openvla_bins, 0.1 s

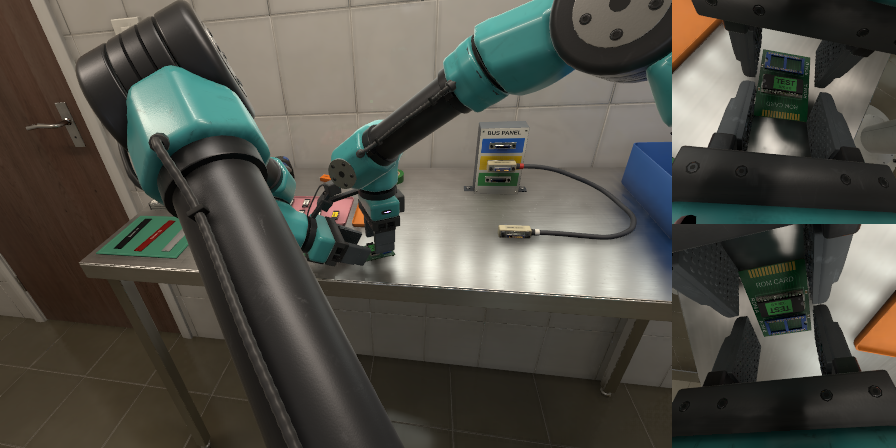R 87 27 765, 10 84 53, -23 -50 83, 50. L 42 46 763, 89 24 39, 23 51 -83, 49. Camera 473, -10 -84 -53

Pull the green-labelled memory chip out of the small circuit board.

127 129 129 128 128 128 135 128 128 128 128 128 128 107
